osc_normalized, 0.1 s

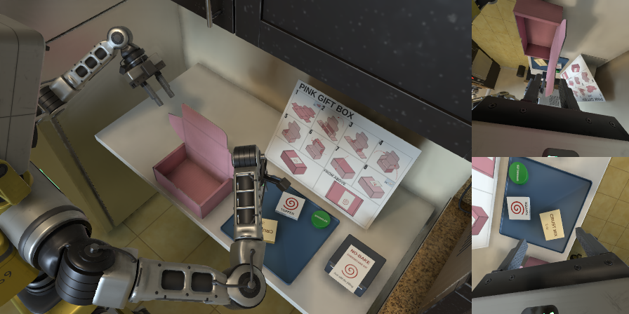R 484 -279 965, 11 -18 -98, -86 -52 0, 96. L 521 131 1076, 3 -71 -71, 100 1 4, 34. Base. Camera 42 -587 1904, 44 40 -80, 67 -75 0

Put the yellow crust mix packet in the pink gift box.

[-0.001, 0.000, -0.059, 0.000, 0.000, 0.000, -0.74, 0.000, 0.000, -0.058, 0.000, 0.000, 0.000, 0.37, 0.000, 0.000, 0.000]
